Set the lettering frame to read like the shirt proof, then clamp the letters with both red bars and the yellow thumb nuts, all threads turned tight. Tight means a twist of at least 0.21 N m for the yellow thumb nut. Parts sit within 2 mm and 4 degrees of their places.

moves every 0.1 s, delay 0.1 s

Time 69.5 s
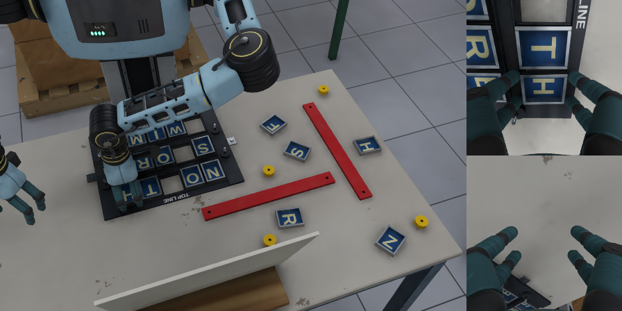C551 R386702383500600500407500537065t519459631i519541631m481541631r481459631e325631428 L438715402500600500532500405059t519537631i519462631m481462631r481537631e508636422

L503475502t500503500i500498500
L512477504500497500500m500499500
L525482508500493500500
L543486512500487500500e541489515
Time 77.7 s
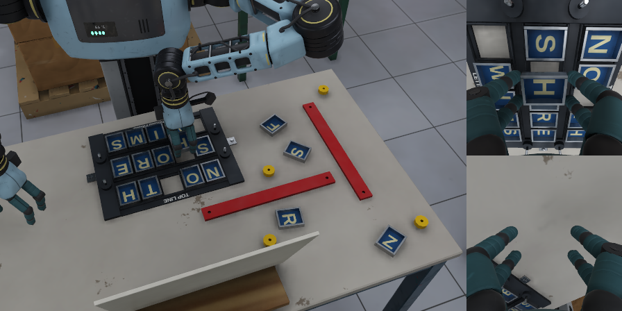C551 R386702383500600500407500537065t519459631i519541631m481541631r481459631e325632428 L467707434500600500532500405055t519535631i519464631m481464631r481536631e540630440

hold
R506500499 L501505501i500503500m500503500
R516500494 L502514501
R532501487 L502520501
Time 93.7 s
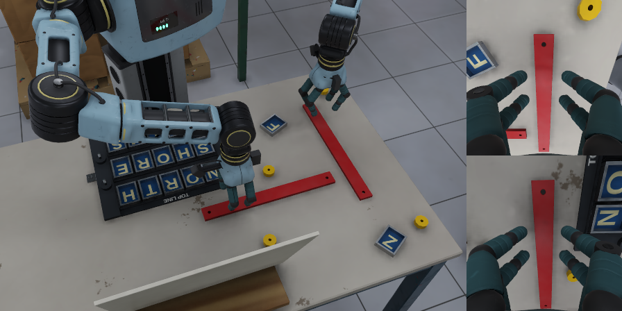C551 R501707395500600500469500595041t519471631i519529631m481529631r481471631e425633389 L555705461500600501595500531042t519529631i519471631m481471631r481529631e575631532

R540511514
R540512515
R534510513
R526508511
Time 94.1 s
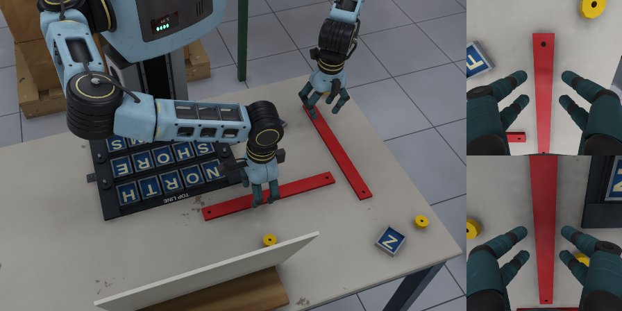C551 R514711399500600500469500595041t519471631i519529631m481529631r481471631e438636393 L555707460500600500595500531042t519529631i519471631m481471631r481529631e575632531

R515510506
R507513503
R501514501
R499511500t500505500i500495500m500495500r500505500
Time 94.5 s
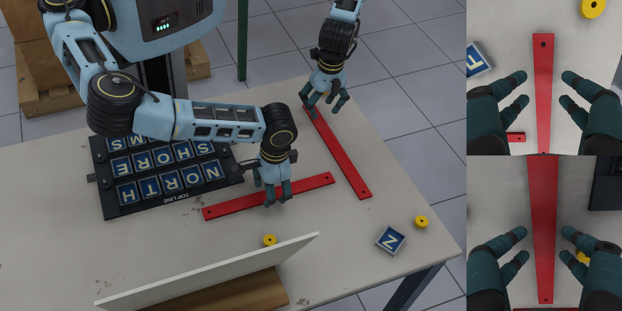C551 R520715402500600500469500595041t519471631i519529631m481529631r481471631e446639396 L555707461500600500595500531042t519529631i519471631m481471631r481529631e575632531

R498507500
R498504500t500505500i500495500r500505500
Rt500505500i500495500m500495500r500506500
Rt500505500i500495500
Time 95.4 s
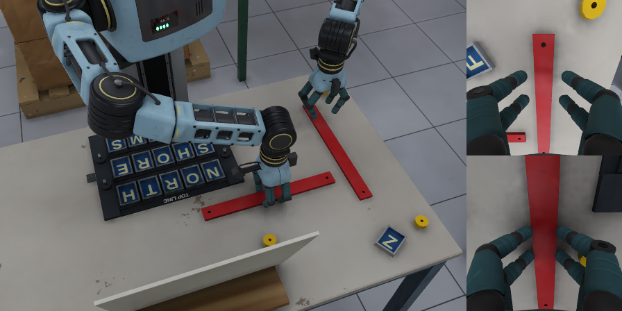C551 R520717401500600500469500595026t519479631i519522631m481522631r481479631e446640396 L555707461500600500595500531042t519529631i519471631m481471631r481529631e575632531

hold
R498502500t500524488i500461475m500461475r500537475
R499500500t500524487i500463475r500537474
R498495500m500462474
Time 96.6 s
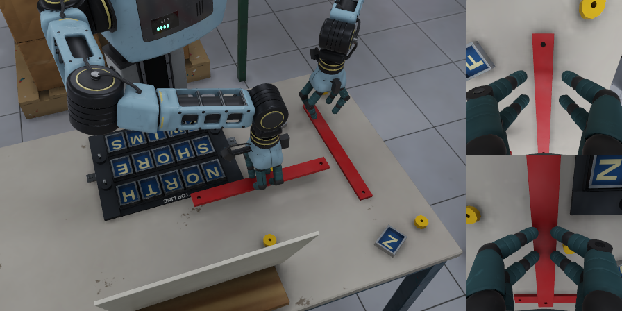C551 R513703404501600500469501595014t519485628i519516629m481516629r481486629e439633393 L556707461500600500595500531042t519529631i519471631m481471631r481529631e575632532

R437494518e451490488
R434498519e448492491
R434499519
R434500520
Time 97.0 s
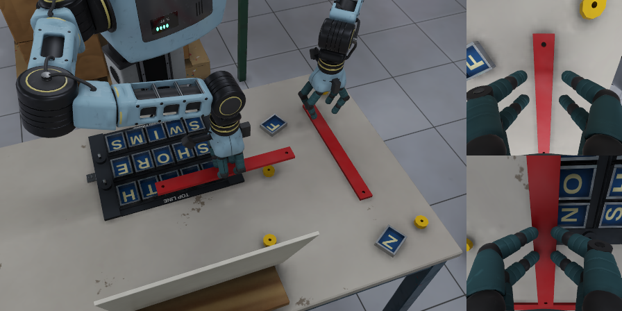C551 R492702410501600499469501595014t519485628i519516629m481516629r481486629e422629389 L555707461500600500595500531042t519529631i519471631m481471631r481529631e575632532

R434501520
R436503520
R441505518
R451507515
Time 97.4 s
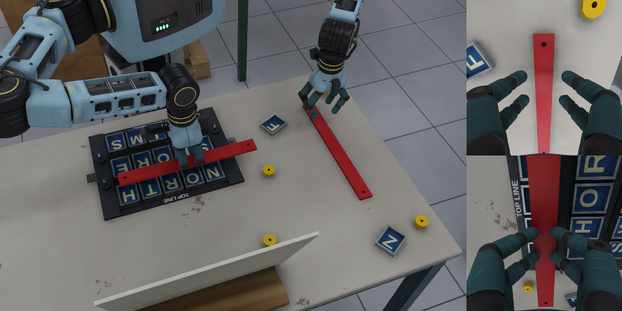C551 R471702416502600500469501595014t519485628i519516629m481516629r481486629e403630389 L555707460500600500595500531042t519529631i519471631m481471631r481529631e575632532

R463508512
R478506508
hold
hold
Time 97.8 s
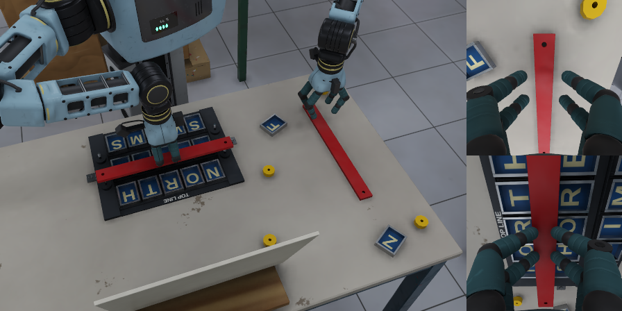C551 R459705420501600500469500595014t519485628i519516629m481516629r481486629e390632391 L555707460500600500595500531042t519529631i519471631m481471631r481529631e575632532

R499500501
hold
hold
R499502500
R500504499
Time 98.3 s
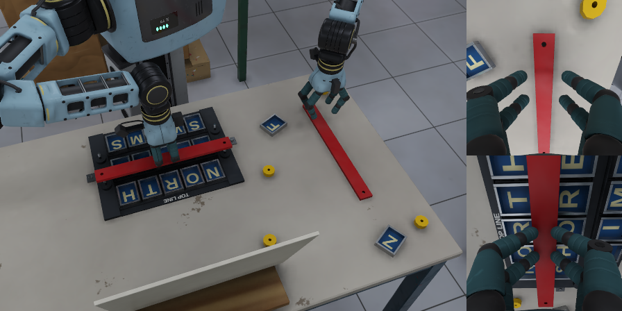C551 R459705420500600500469500595014t519485628i519516629m481516629r481486629e389633392 L555707460500600500595500531042t519529631i519471631m481471631r481529631e575632531

R500506499
R500506500
R499506501
R499505501
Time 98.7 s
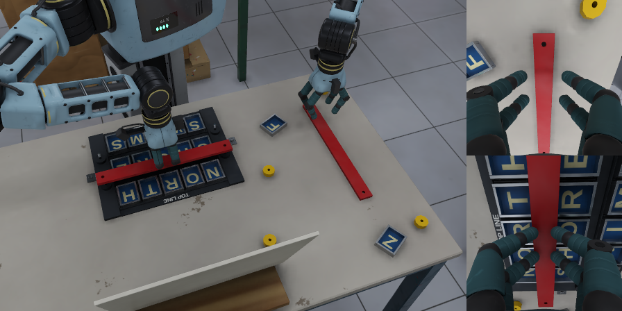C551 R459707419500600500469500595014t519485628i519516629m481516629r481486629e390633391 L555707460500600500595500531042t519529631i519471631m481471631r481529631e575632532

R499505501e502498499
R499505501
R499504501
R499502501
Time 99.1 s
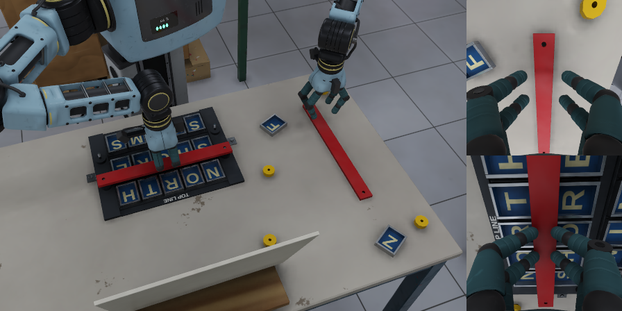C551 R459709419500600500469500595014t519485628i519516629m481516629r481486629e390633391 L555707460500600500595500531042t519529631i519471631m481471631r481529631e575632531

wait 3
R500500500
R500502500
R500504501
R500506501
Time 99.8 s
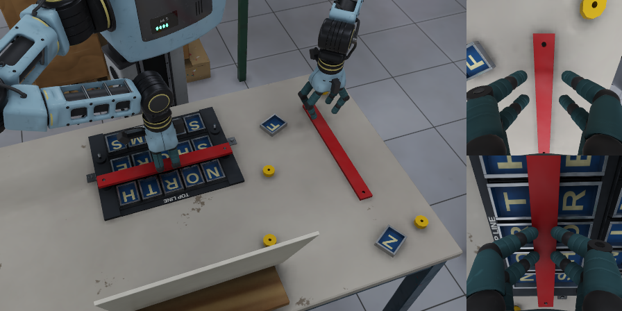C551 R459710419500600500469500595014t519485628i519516629m481516629r481486629e391634391 L555707460500600500595500531042t519529631i519471631m481471631r481529631e575632531

R499506501
hold
hold
hold
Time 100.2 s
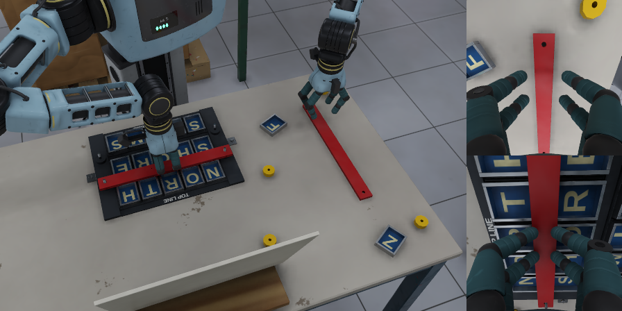C551 R459712419501600500469500595014t519485628i519516629m481516629r481486629e391635391 L555707460500600500595500531042t519529631i519471631m481471631r481529631e575632531

hold
Rt500521489i500466478m500465478r500534478 L502501494
R500498501t500508497i500482492m500482492r500517492 L505504485
R500495500t500492502i500504501m500504501r500494501 L508507473
R500491500t500486503i500513502m500513502r500485502 L511510464
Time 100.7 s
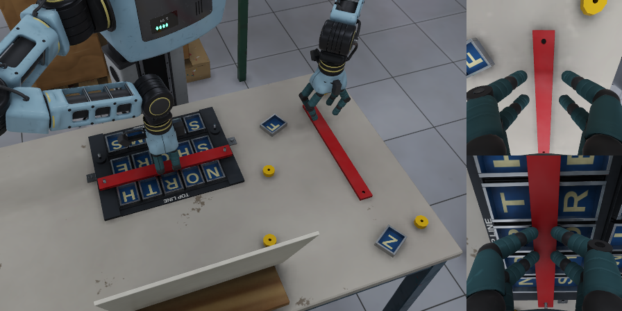C551 R459712420500600500469500595015t519485628i519516629m481516629r481486629e391635391 L556707459500600500595500531042t519529631i519471631m481471631r481529631e576632529

R499484500t500484503i500516502m500516502r500483502 L513511459
R499480499t500494501i500509501m500509501r500491501 L513511458
R500482487i500502500m500501500r500499500 L511510464
R501488472t500503500i500498500m500498500r500502500 L508508472499499499500
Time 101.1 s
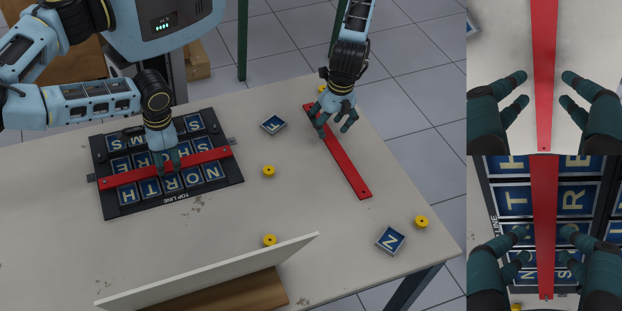C551 R459708419500600500469500595041t519471631i519528631m481528631r481472631e390633391 L560711446500600501595500531042t519529631i519471631m481471631r481529631e575633517

R503492450 L505510484
R504493431 L502513493e498504489
R505492419 L500514499e500504494
R505492417 L500511500t500495500i500504500m500505500r500495500e500502496
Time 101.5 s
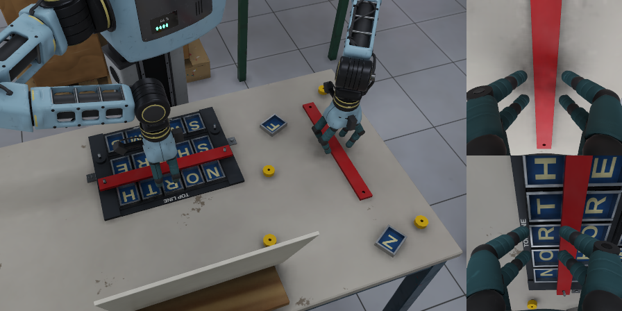C551 R460704405500600501469499595036t519474631i519526631m481526631r481474631e386632393 L562715438500600501595500532042t519529631i519471631m481471631r481529631e573635510

R504493429 L500507501
R503494445 L500504501t500495500i500504500m500505500r500495500
R502497468 Lt500495500i500504500m500505500r500495500
R501499485 Lt500500499i500504500m500505500r500495500
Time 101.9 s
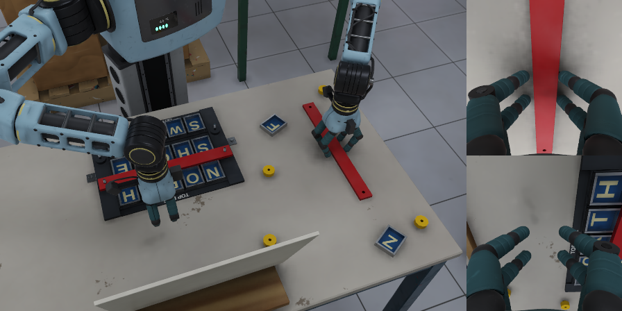C551 R461702380501600501469499595036t519474631i519526631m481526631r481474631e387632393 L562717438500600500595500532034t519525631i519474631m481473631r481525631e573636509

Lt500501500i500504500m500505500r500495500
Li500499500m500505500r500499500
Li500499500m500505500
Lt500495499i500508498m500508498r500491498
Lt500482494i500527490m500527490r500473489
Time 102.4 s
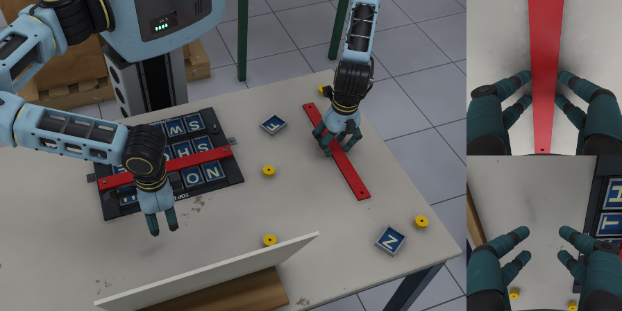C551 R461702376501600500469500595036t519474631i519526631m481526631r481474631e388632392 L562717438500600500595500532033t519525631i519476631m481476631r481523631e573636509

L500503502t500472487i500541477m500541477r500459476
L500500502t500471485i500543472m500544472r500456470
L500497502
L500496502t500479490i500536477m500535477r500463476
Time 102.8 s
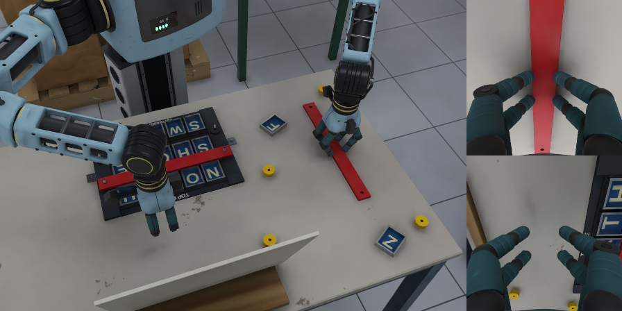C551 R461702376501600500469500595036t519474631i519526631m481526631r481474631e388632392 L562717438501600500595499532015t519515628i519485629m481484629r481515629e573636509

L500491501t500478489i500537476m500536476r500463475
L500483501i500537475r500462474
L497475501500501500500
L488469502500504500500
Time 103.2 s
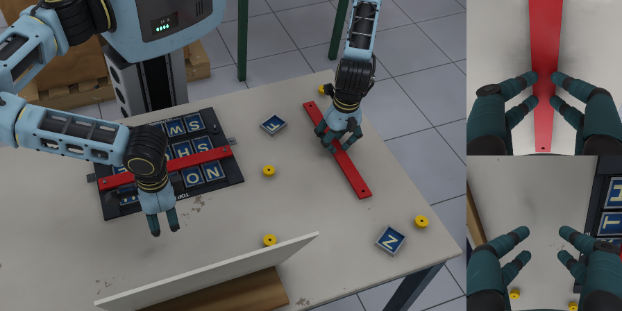C551 R461702376500600500469500595036t519474631i519526631m481526631r481474631e387632392 L563715438500600500595500532015t519516628i519485629m481485629r481515629e573635510

L477467501500509500500
L460473501500516500500e497487492
L446481500500522500500e495489485
Re503496499 L434489501500527500500e493492479
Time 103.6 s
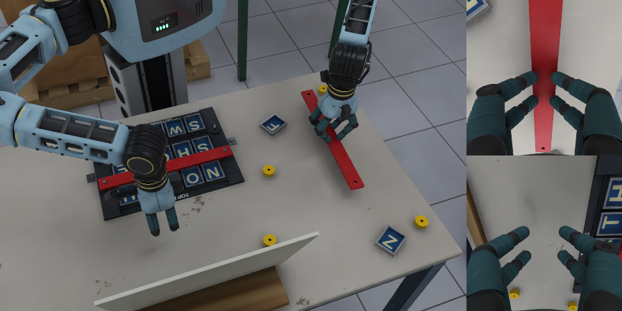C551 R461702376500600500469500595036t519474631i519526631m481526631r481474631e387632392 L556705438501600500597499523015t519516628i519485629m481485629r481515629e573631510

L428494501500530500500e491495473
L425497502500531501500e487497466
L424498502501531501500e484497462
L423499502501531501500
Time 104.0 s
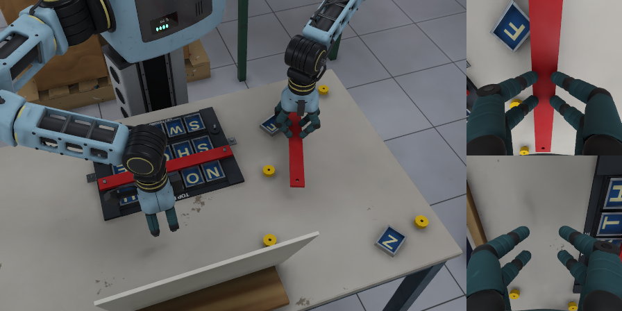C551 R461702376500600500469500595036t519474631i519526631m481526631r481474631e388631392 L533702438501600500600499490015t519516628i519485629m481485629r481515629e571628502

L423499501500531501500
L424499501500530501500
L424499502500531501500
L424500502500531501500e459501454
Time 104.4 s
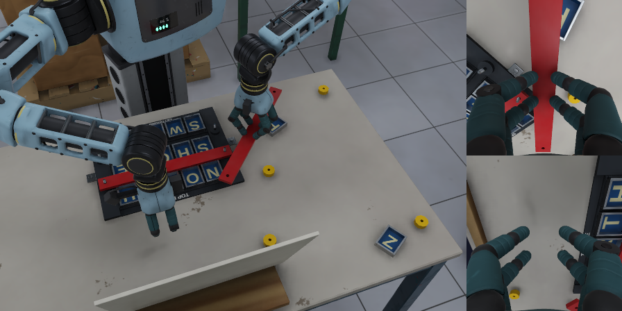C551 R461702376500600500469500595036t519474631i519526631m481526631r481474631e388631392 L507702438501600500590499455015t519516628i519485629m481485629r481515629e562628487

L424501502500531501500
L424501502500531501500
L424501502500530501500
L427503502500529501500
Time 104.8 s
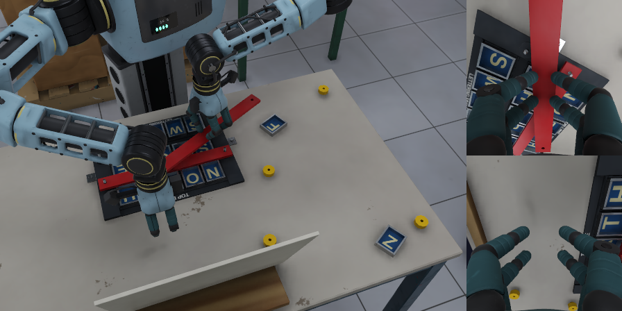C551 R461702376500600500469500595036t519474631i519526631m481526631r481474631e388631392 L482702439501600501568500426015t519516628i519485629m481485629r481515629e547629472

L432504501499527501500
L444506502499523501500
L457507501499518501500
L475505501
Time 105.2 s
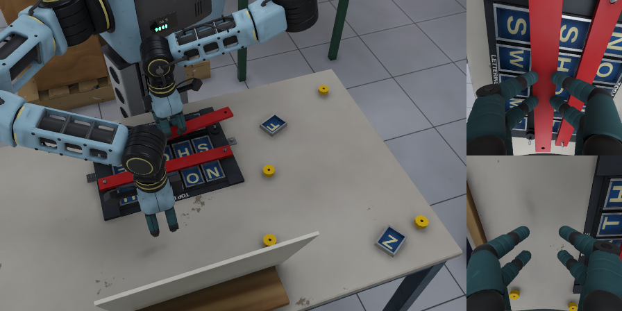C551 R461702376500600500469500595036t519474631i519526631m481526631r481474631e388631392 L458704439501600501541500409015t519516628i519485629m481485629r481515629e529632462

L488503501500505501500
hold
hold
hold
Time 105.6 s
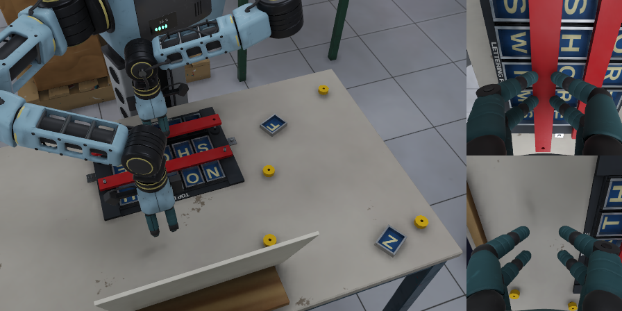C551 R461702376501600500469500595036t519474631i519526631m481526631r481474631e388631392 L452705439501600501532500405015t519516628i519485629m481485629r481515629e523634460

hold
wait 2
R501499502 L502499502
hold
hold
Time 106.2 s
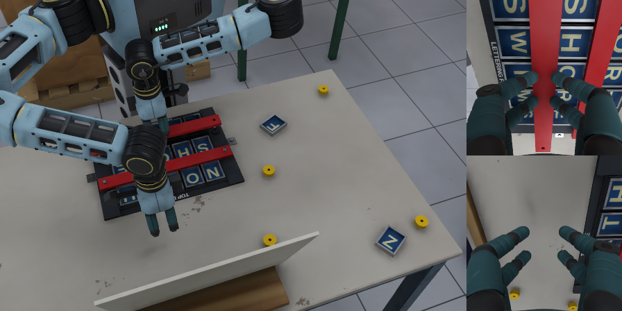C551 R461702376501600500469500595036t519474631i519526631m481526631r481474631e388631392 L452705439500600501532500405015t519516628i519485629m481485629r481515629e523634460

R501499502
hold
hold
L501501501500499500500
L501503501
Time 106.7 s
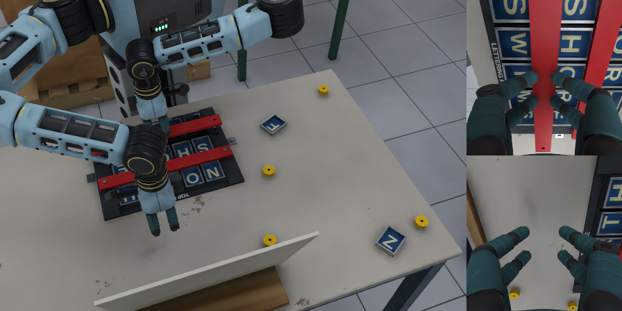C551 R461702376501600500469500595036t519474631i519526631m481526631r481474631e388631392 L452705439501600501532500405015t519516628i519485629m481485629r481515629e523634460

L501505501
L500505501e500501500
L500505501e500501500
L500505501e500501500
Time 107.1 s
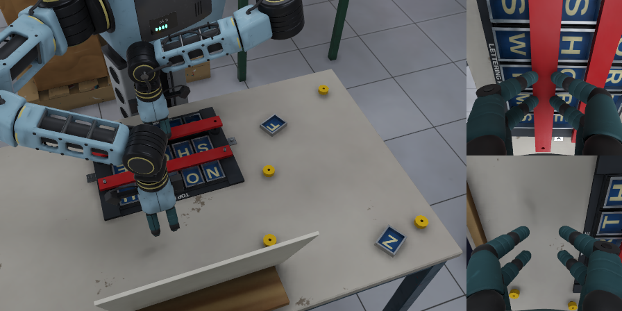C551 R461702376501600500469500595036t519474631i519526631m481526631r481474631e388631392 L452707439501600501532500405015t519516628i519485629m481485629r481515629e523635460

L500506501e500502500
L500506502e500502500
Le500502500
hold
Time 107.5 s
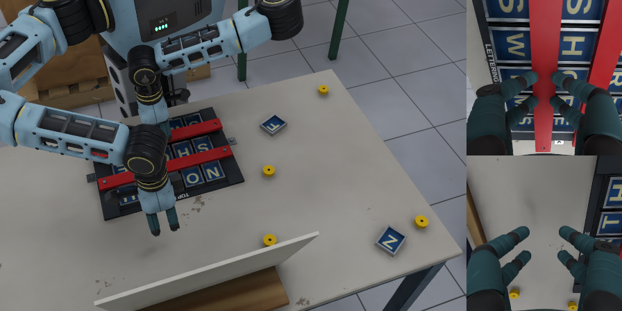C551 R461702376501600500469500595036t519474631i519526631m481526631r481474631e388630392 L452710439501600501533500405015t519516628i519485629m481485629r481515629e523635460

hold
L500499501
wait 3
L500500501
L500502501
L500504501
L500506501
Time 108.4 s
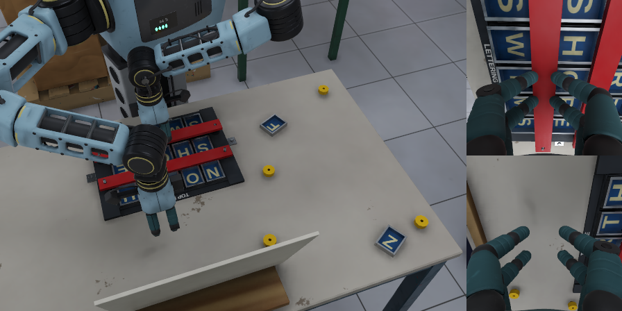C551 R461702376501600500469500595036t519474631i519526631m481526631r481474631e388630392 L452710439500600501533500405015t519516628i519485629m481485629r481515629e523636460

L500506501499500500500
L500504502
hold
hold
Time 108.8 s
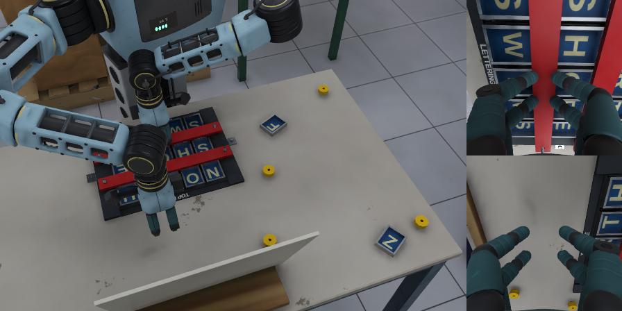C551 R461702376501600500469500595036t519474631i519526631m481526631r481474631e388630392 L452712439500600500532500405015t519515628i519485629m481484629r481515629e522637460

hold
R510500502500495500500 L500499501t500481490i500533479m500533479r500466478
R523501502500490500500 L500498501t500493497i500517492m500517492r500482491
R541503502500483500500 L500495501t500508502i500495501m500495501r500505501
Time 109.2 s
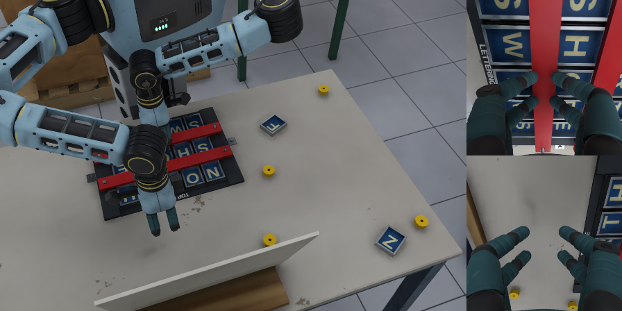C551 R462702376501600500468500595036t519474631i519526631m481526631r481474631e389630392 L452712439500600500533500405015t519515628i519485629m481484629r481515629e523637460

R555504501499478500500 L501491501t500513503i500486502m500487502r500514502
R566503501499473500500 L501484501t500515503i500484502m500484502r500516502
R572500502499470500500 L502479502500499500500t500505502i500491502m500491502r500509502
R575499502500469499500 L511482506500494500500i500498501m500498501r500502501
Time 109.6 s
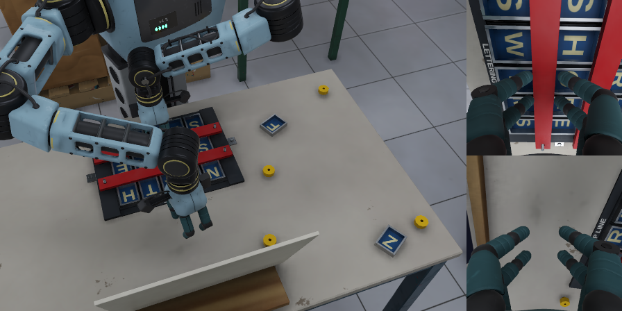C551 R478703376500600500447500585036t519474631i519526631m481526631r481474631e405630388 L452710439500600500533500405036t519527631i519475630m481475630r481525631e523636460

R576499502499469499500 L523489512500487500500i500502500m500502500r500498500e525489508
R573502503499470499500 L541493519500477500500
R569505503499472499500 L556493525500468500500
R557508502499477499500 L568493530500461500500
